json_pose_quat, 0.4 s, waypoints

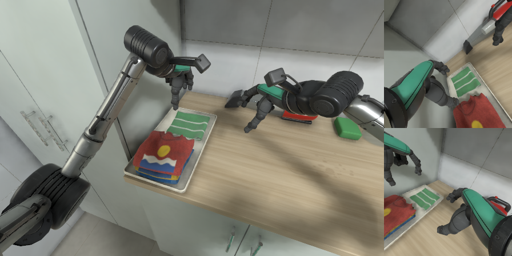R 534 -57 1075, 11 45 -89, 97 14 19, 78, tips 15 0 124, 24 94 126, 7 94 125, -10 40 66, -22 39 60. L 570 129 1099, 17 2 -99, -97 17 -16, 79, tips 15 0 125, 24 -94 126, 7 -94 126, -10 -41 66, -22 -39 59. Base. Head 10 38. Camera 109 15 1383, 74 14 -66, 17 -98 -1
{"right": {"position": [0.534, -0.057, 1.075], "rotation": [0.103, -0.618, -0.749, -0.214], "gripper": 0.078, "thumb": [0.015, 0.000, 0.124], "index": [0.024, 0.094, 0.126], "middle": [0.007, 0.094, 0.125], "ring": [-0.010, 0.040, 0.066], "little": [-0.022, 0.039, 0.060]}, "left": {"position": [0.570, 0.129, 1.099], "rotation": [0.071, -0.642, 0.762, -0.045], "gripper": 0.079, "thumb": [0.015, 0.000, 0.125], "index": [0.024, -0.094, 0.126], "middle": [0.007, -0.094, 0.126], "ring": [-0.010, -0.041, 0.066], "little": [-0.022, -0.039, 0.059]}, "base": [0.000, 0.000, 0.000], "head": [0.174, 0.663]}

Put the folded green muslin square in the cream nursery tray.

{"right": {"position": [0.500, -0.096, 1.091], "rotation": [0.069, -0.619, -0.754, -0.210], "gripper": 0.095, "thumb": [0.015, -0.008, 0.125], "index": [0.024, 0.102, 0.126], "middle": [0.007, 0.101, 0.125], "little": [-0.021, 0.039, 0.059]}, "left": {"position": [0.527, 0.108, 1.116], "rotation": [0.088, -0.647, 0.754, -0.068], "gripper": 0.095, "thumb": [0.015, 0.008, 0.125], "index": [0.024, -0.101, 0.126], "middle": [0.006, -0.102, 0.126], "little": [-0.021, -0.040, 0.059]}}
